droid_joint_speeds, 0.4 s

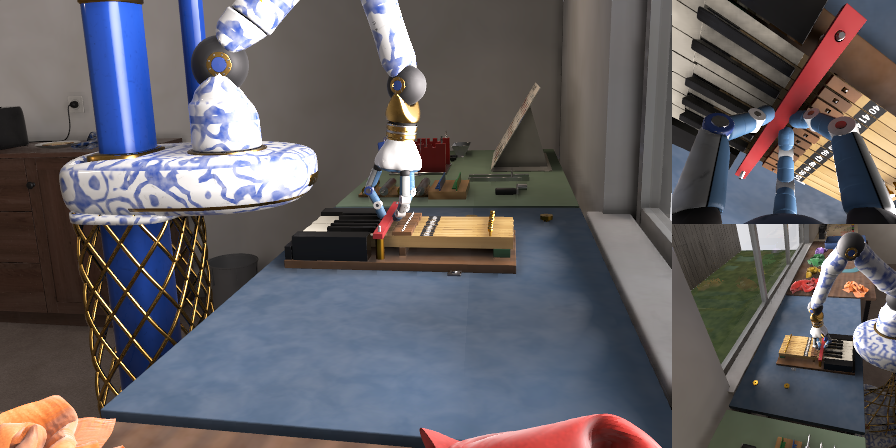R joints -20 40 -18 125 27 27 -21, 390 24 840, -14 0 -99, 99 0 -13, 17, tips 0 -20 146, 10 9 144, -11 9 143. Torso joints 585. Base. Camera 603 -1296 1137, -24 94 -23, 97 23 -5

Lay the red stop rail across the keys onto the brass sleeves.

[0.00, -0.01, 0.00, 0.00, 0.00, 0.01, 0.00, 0.85, 0.000, -0.023, 0.005, 0.010, 0.015, 0.003, -0.010, 0.015, 0.005, 0.000, 0.000, 0.000, 0.000]
